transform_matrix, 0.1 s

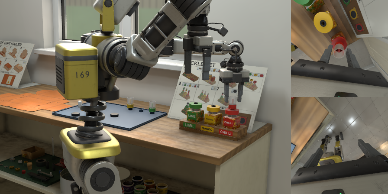R 279 -197 1179, 0 0 -100, 0 -100 0, 110. L 593 61 1009, 0 0 -100, 97 -24 0, 44. Base. Camera -405 -1454 1427, 37 90 -23, 93 -37 1
right matrix: 1.000 -0.002 0.000 0.279 -0.002 -1.000 0.002 -0.197 0.000 -0.002 -1.000 1.179; gripper: 0.110
left matrix: 0.237 0.971 -0.005 0.593 0.972 -0.237 0.000 0.061 -0.002 -0.005 -1.000 1.009; gripper: 0.044
base: 0.000 0.000 0.000

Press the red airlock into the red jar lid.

right matrix: 1.000 -0.002 0.001 0.279 -0.002 -1.000 0.002 -0.197 0.001 -0.002 -1.000 1.180
left matrix: 0.238 0.971 -0.003 0.592 0.971 -0.238 -0.001 0.061 -0.002 -0.003 -1.000 1.009; gripper: 0.049
